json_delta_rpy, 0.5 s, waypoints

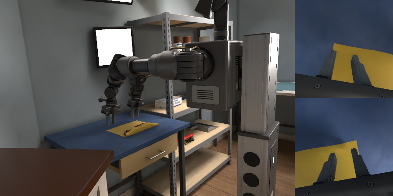R 682 -77 829, 21 -2 -98, -10 -99 0, 32. L 703 122 828, 20 -2 -98, -10 -99 0, 32. Base. Camera -339 987 1234, 63 -75 -19, -77 -63 -6

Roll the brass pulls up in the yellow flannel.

{"right": {"position": {"x": 14.8, "y": -5.4, "z": -36.4}}, "left": {"position": {"x": 14.0, "y": -4.9, "z": -36.0}, "rotation": {"roll": 0.1, "pitch": -0.3, "yaw": 0.0}}}
